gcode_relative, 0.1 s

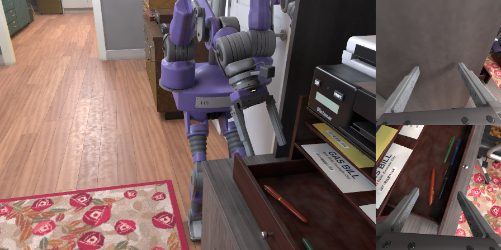R 663 -103 914, 55 20 -81, 26 -96 -5, 80. L 442 139 1085, 93 -6 -37, -6 -100 0, 80. Camera 1251 -408 1296, -87 18 -46, 20 98 1

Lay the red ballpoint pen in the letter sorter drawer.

M2
